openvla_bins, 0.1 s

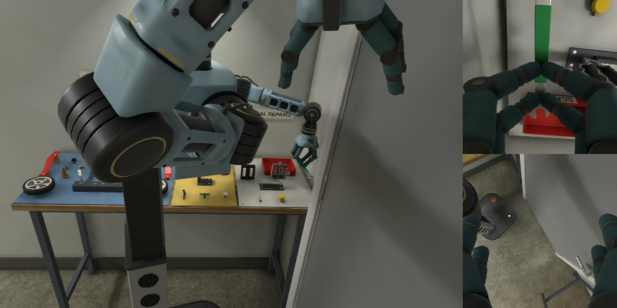R 136 -104 375, 26 59 77, 90 15 -42, 112, tips 19 -66 131, 19 66 131, -19 66 131, -19 -66 131. L 299 34 1252, -7 89 46, -99 1 -17, 0, tips 18 8 127, 19 -6 127, -19 -7 128, -19 8 128. Base. Camera 731, 6 -88 -46

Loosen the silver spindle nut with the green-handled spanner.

128 128 128 128 128 128 255 128 128 128 128 128 128 128 128 128 128 128 128 127 143 136 128 128 128 0 128 128 128 128 128 128 128 128 128 128 128 128 128 128 128
